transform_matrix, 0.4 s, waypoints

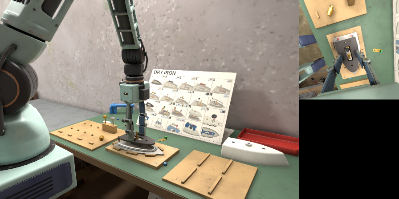R 418 14 912, 0 1 -100, 100 4 0, 53. Base. Camera -108 -480 1204, 75 62 -23, 63 -78 -2
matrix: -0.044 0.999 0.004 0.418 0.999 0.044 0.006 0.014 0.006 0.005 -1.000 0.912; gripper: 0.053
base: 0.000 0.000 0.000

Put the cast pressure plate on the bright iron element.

matrix: -0.044 0.999 0.004 0.418 0.999 0.044 0.006 0.014 0.006 0.004 -1.000 0.908; gripper: 0.043
